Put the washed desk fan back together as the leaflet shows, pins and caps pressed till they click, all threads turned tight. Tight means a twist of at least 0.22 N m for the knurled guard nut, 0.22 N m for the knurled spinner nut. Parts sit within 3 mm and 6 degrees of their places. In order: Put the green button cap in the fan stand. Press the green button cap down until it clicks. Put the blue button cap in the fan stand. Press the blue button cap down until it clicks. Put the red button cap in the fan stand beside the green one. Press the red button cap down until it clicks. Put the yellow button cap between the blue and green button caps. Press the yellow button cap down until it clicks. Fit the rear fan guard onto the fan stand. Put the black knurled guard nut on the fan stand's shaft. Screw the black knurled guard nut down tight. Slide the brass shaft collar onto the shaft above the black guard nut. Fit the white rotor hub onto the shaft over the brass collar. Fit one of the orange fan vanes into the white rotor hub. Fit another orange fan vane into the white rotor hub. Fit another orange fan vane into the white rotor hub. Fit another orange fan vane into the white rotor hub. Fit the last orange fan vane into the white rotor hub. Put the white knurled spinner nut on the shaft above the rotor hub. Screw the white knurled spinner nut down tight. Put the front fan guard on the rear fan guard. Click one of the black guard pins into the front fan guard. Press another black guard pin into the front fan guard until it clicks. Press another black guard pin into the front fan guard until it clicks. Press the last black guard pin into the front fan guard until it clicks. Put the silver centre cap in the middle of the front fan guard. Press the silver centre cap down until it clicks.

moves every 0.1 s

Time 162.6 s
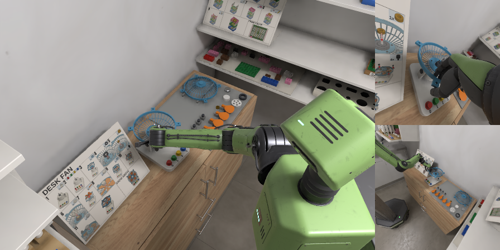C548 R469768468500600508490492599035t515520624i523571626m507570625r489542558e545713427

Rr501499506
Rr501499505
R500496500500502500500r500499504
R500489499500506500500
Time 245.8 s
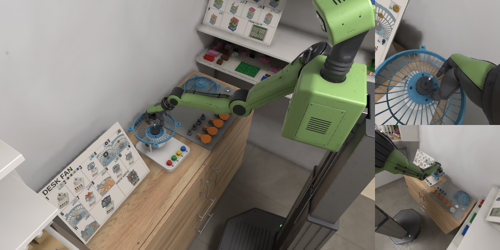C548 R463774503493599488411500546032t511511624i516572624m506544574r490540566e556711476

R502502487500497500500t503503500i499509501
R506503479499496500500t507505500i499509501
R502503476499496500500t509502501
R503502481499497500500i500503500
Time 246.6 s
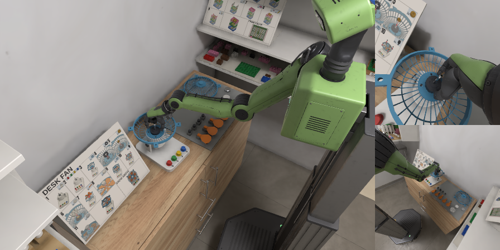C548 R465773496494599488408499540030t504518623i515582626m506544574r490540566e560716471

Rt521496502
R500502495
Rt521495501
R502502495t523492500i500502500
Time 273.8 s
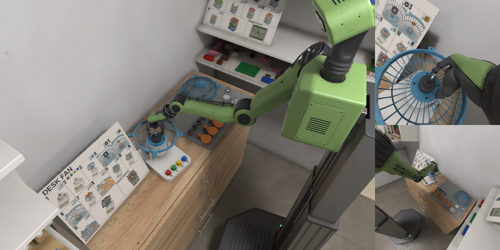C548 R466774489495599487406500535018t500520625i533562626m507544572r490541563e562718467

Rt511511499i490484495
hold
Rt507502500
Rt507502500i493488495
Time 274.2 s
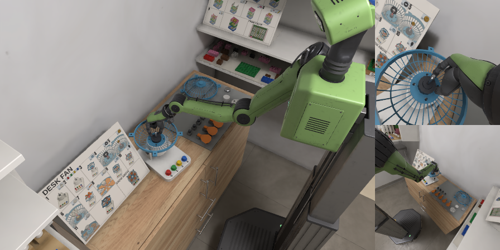C548 R466774489495599487406500535007t507529624i529559626m507544572r490541563e562718467

Rt508502499i492488494
Rt508502499i493490495
Rt508502499i495492496
Rt508501499i496493497
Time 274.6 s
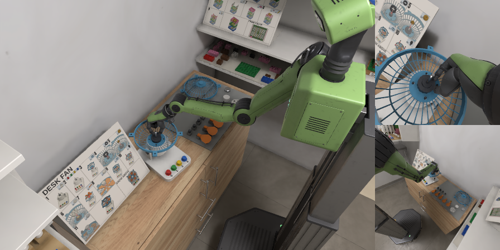C548 R466774490495599487406500535004t510530623i521555623m507544572r490541563e562718468

Rt509501499i497494498
Rt506500499
Rt504494501i499502500
Rt503484502i499512502
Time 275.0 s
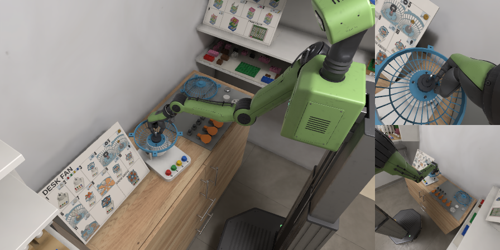C548 R467774490495599487406500535003t511531622i517552622m507544572r490541563e562718468

Rt503481503i499515503
Rt504483502
Rt504492501
hold
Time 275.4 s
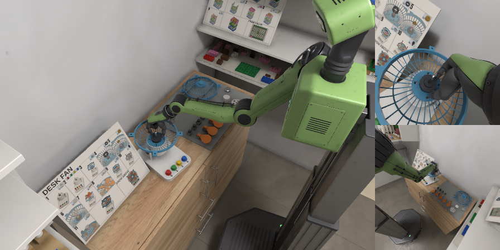C548 R467774488495599487406500535028t513513624i516566625m507544572r490541563e562718467

Rt502500500i499501500
R500500501t500501500i500501500
Rt500505500i500505500m500500501r500499502
Rt500507500i499507500m500500502r500499503
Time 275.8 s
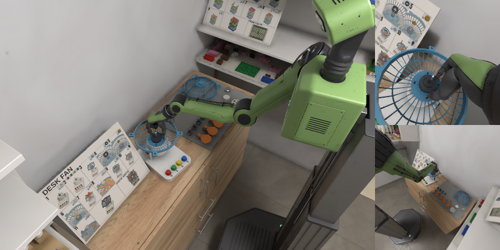C548 R467774488495599487406500535029t515512624i516569625m507544572r490541564e562718467

Rt500507500
R501500492500498500500t500507500i499504500
R501500481500496500500t500508500i499503500
R501500481500496500500
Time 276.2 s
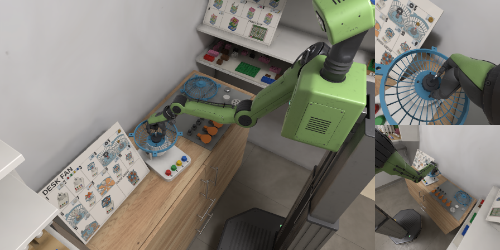C548 R467774486496599487405500532027t510518624i515575625m507544574r490540566e563719465

Rt506505500m500499500
hold
R499501494499500500500i500499500
Rt514500501i501500500
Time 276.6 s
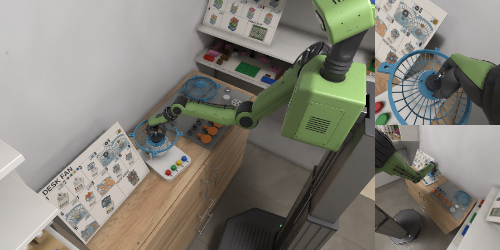C548 R468774484496599487405500530023t506521623i515575625m507543574r490540566e563719464

R500501494t516492501i500507500
R502501494t519490501i500508500
R501502494t520489501
R499503496t518489500i500502500
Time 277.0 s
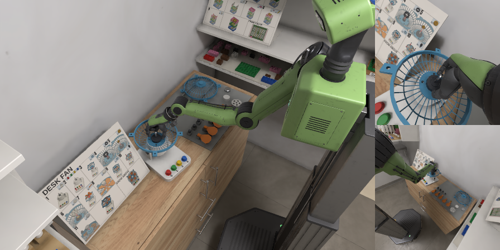C548 R467773483495599487405499530030t511518624i515583625m507543574r490540566e563720464

Rt517488500
R499500502t496498500
R500500502500500500500t490502501
R501500502t489503500m499501501
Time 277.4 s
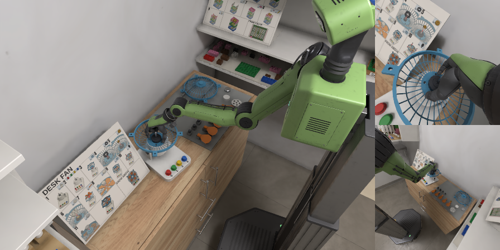C548 R467774482496599487405500530039t521509624i515583625m507543574r490540566e563719464

Rt494502500i500498500
R500500500t498504500i500495500
Rt499504500
Rt500504500i500495500m501500500
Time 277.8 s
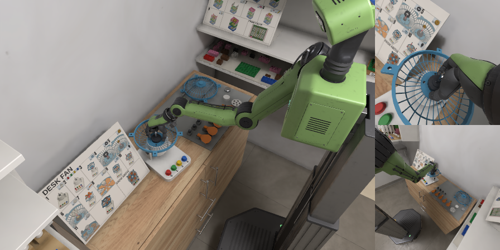C548 R467774483496599487405500530034t515513624i515579625m506544575r490540566e563719464

R500500500t500504500i500495500
Rt500504500i500495500
Rt500504500i500495500
Rt500499500i500499500
Rt501504499i501495499m500499499
Rt501510499i501490498m500500497r500500497
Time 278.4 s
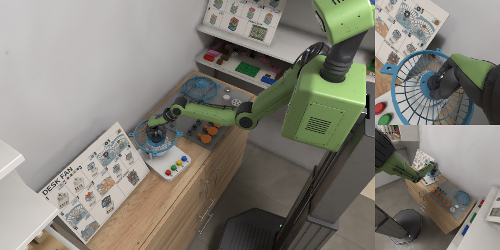C548 R467774483496599487405500530028t515516624i515574625m507544574r490540566e563719464

Rt501515498i502485497
Rm500500497r500500497
Rt501515498i502485497m500500497r500500497
Rm500500497
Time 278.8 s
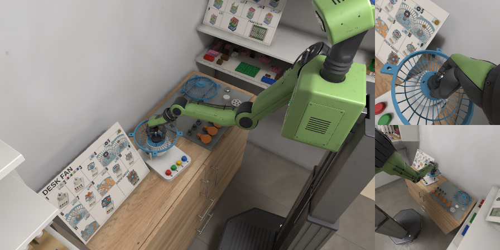C548 R467774483496599487405500530026t515518624i515574625m507544570r490540562e563719464

Rm500500497r500500497
Rm500500497r500501497
hold
Rm500500497r500501497
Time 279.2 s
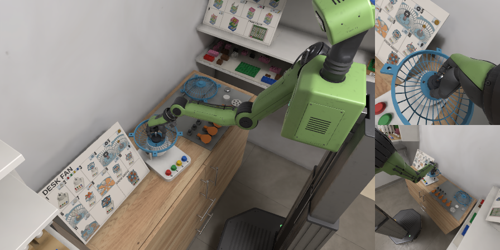C548 R467774483496599487405500530026t515518624i515574625m507544567r490541559e563719464

hold
Rm500500497r500501498
hold
hold
Rm500501499r500501499
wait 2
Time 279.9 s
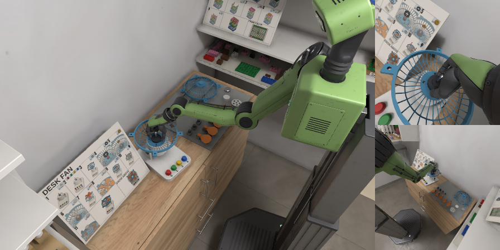C548 R467774483496599487405500530027t515518624i515574625m507545563r490543555e563719464

hold
Rt501512498i501489498m500500501r500500501
Rt500498500i500502500m500500502r500499502
Rt499495500i501505500m500500503
Rt493496500i507503500r500499502
Rt485501500i514499500m500500502r500500502
Rt481507500i519493500m500499502r500500502
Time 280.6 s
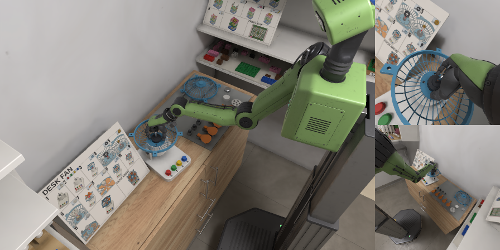C548 R467774483496599487405500530033t510513625i522579625m507545566r490542558e563719464

Rt481510499i516490500r500500502
Rt487513499i506489500m500500502
Rt494517498i496487498
Rt499521498i491484497r500500501
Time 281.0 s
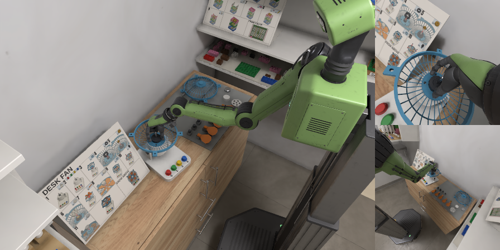C548 R467773482496599486405500531022t506518627i535565625m507545568r490542560e563719464

Rt503517498i493489497
Ri493490497m500500501
Rt504516498i492491497
Rt504515497i491492497
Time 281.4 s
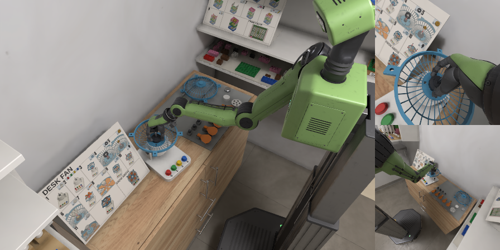C548 R467773482496599486405500530020t508519627i533564625m507545569r490542561e563719463

Rt507515496i490492496
Rt509515495i489492496
Rt511515496i489491497
Rt510515496i489490497
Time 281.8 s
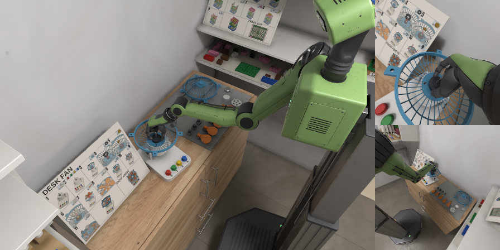C548 R467773481494599486405499530022t513519625i523567624m506545569r490542561e563720463

Rt508516496i493490498r500500501
R500507505t503497500i494506501
Rt500491501i495508501
Rt500489501i496511501
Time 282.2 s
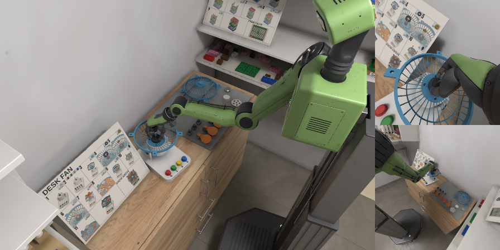C548 R466772481495599486405499530019t517523624i516569625m506545569r490542561e563719463

Rt496490500i502509500
R503508504t487493501i512502500
Rt478498501i519495500
Rt474502500i519491500
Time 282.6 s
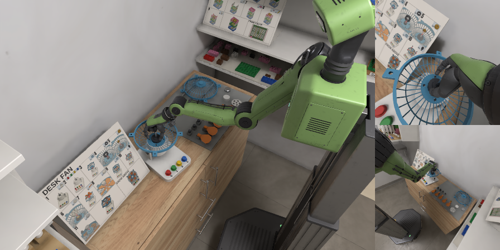C548 R466772481495599486405499530025t516521625i526577626m507545569r490542562e562719463

Rt477504499i511490500
Rt489509499i501488499
R504512504t499514498i493485497
Rt501516497i491485496
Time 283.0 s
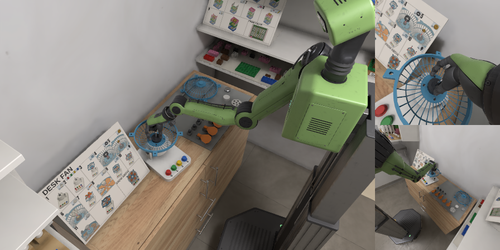C548 R467771482496599487405500530013t506525627i533562624m507545570r490542562e562719464

R502511502t502510498i494492497
R500511500t501507498i497498499
R498511500t501506498i498502500
Rt502506497i498503500
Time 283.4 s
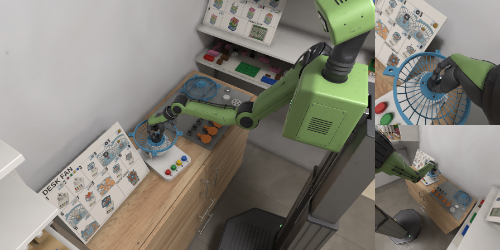C548 R468772483496599487405500530006t510528626i527554622m507545569r490542562e563719464

Rt503506497i497503500
Rt504506497i496502500
Rt505506498i496502501
Rt506506498i497503501
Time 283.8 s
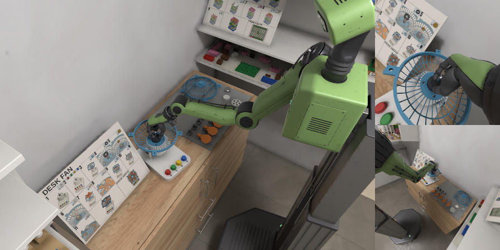C548 R467772483496599487405500530008t510528624i522556621m507545569r490542562e563719464

Ri497503501
Rt501503499i499507502
Rt499493500i500516504
Rt498486501i502521505
Rt499486501i501521505
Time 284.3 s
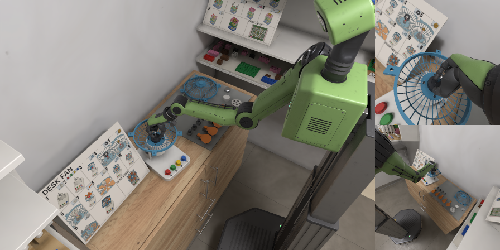C548 R467772483495599487405499530010t510526623i520558621m507545569r490542562e563719464

Rt501489501i499519504
Rt504496500i496517503
Rt505498500i495516503
Rt499500500i500501500
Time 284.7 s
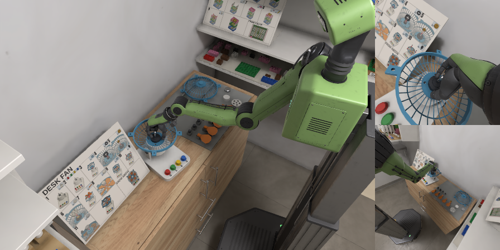C548 R467772482494599487405499530027t511514624i519566623m507545569r490542562e563719463

Rt500501500i500506502m500500502r500499502
Rt502501500i498513503r500499504
Ri497515503m500500503r500499504
Rt503500500i497518503m499500503
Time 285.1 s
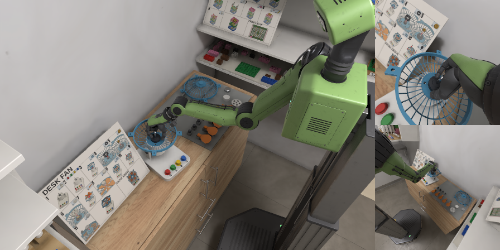C548 R467772482494599487405498530026t513514624i518566623m507545571r490541564e563719463

Ri496520502m499500503
Ri495521502m500499503
Ri495521501m500499504
R500509502i495521501
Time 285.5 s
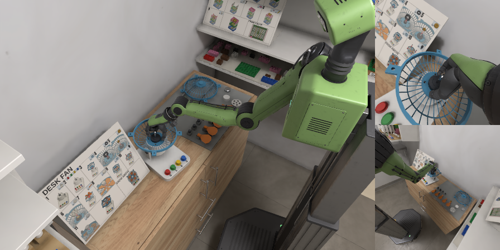C548 R468773482495599487405499530035t515514624i513586626m506544575r490541566e563720463

R498493501500500500500i501498500
R500480499500499501500i503490500m500500499
R501474499
R501475500500499501500i501495500m500500498
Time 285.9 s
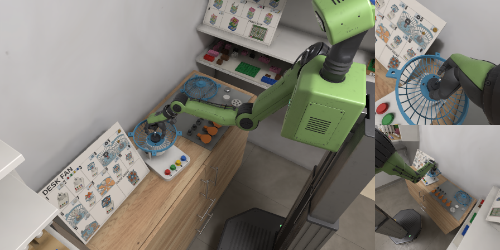C548 R467767482495599487404499529034t515514624i515582625m506543575r490541566e563720463

R499477500
R500478501500499500500
R509480505501500500500
R520483511501501499500
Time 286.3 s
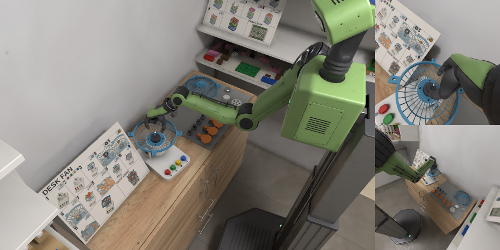C548 R468758483494599487404498529033t515514624i515580626m506543574r490541566e564720462

R530493522502504498500
R536503534504507497500
R539512541505508497500
R539516542505509497500
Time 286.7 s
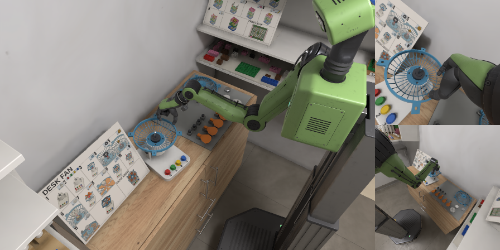C548 R483758496497600493407499537033t515514624i515580626m506543574r490541566e574726467

R536520537505508497500
R530522531505506498500
R520521520504503498500
R510517510502501499500
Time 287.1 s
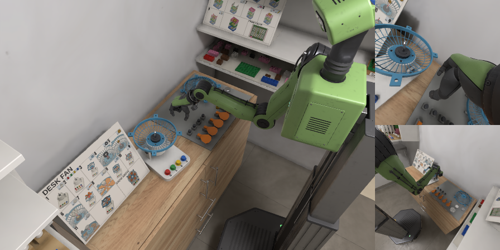C548 R495767509499600499411500545033t515514624i515580626m506543574r490541566e585730473

R503510504
hold
hold
hold
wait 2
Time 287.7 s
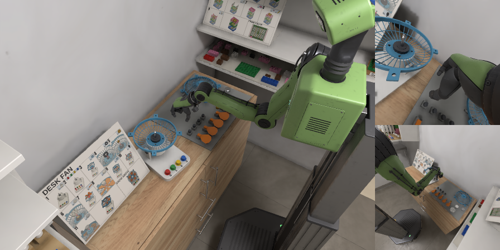C548 R496769510500600500411500545033t515514624i515580626m506543574r490541566e586730473

Rt500497500i500503500
Rt500490501i500510501
Rt500482501i500520500
Rt500480499i500520498
Rt500486498i500512498
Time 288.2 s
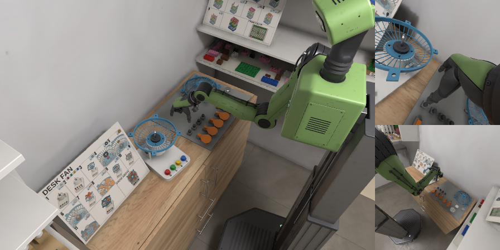C548 R496769510500600500411500545060t515497625i515600626m506543574r490541566e586730474

Rt500491497i500506498
Rt500495499
Rt500497499
hold
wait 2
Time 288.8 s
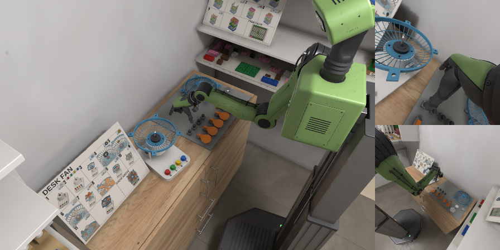C548 R496769510500600500411500545071t515488623i515604624m506543574r490541566e586730474

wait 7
R504504504500502500500t500506502i500497501
R509508510499505499500t500515501i500489501
R517516520498509498500t500516498i500488501
R525522528498513498500t500512496i500489497
